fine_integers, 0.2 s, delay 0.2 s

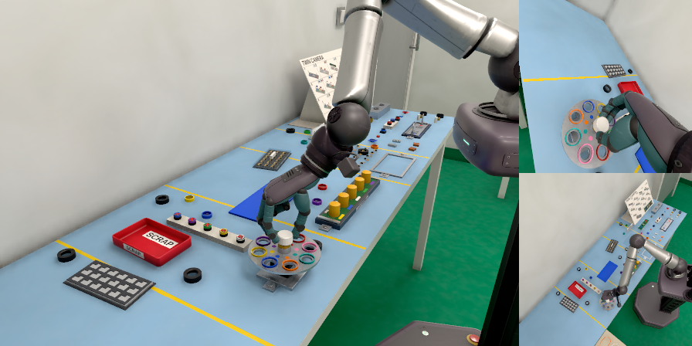R 504 289 90, -1 -1 -100, 95 31 -1, 21, tips 14 27 124, 24 65 125, 6 62 125, -11 43 56, -22 42 51. Base. Camera 420 962 517, 18 -90 -41, -98 -19 0
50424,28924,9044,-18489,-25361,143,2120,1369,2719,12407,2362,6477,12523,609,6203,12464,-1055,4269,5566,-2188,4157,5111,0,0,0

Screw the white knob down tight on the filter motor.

50304,29258,9067,-29110,-11911,-27,633,1825,4579,11879,2201,5494,12232,608,5523,12179,-1079,4299,5520,-2143,4153,5119,4,0,0
